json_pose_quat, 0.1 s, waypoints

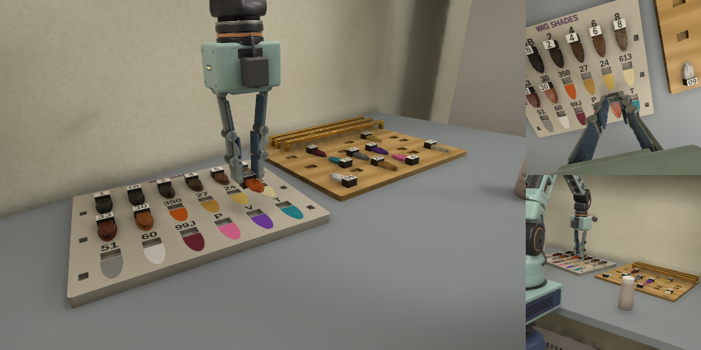R 547 134 84, 1 0 -100, -17 -98 0, 23. Base. Camera 156 405 275, 73 -56 -40, -62 -78 -4
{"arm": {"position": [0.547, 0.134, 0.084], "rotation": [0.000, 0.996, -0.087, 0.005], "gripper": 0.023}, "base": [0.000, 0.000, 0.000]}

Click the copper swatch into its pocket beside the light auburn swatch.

{"arm": {"position": [0.560, 0.156, 0.084], "rotation": [0.002, 0.998, -0.062, 0.017], "gripper": 0.000}}
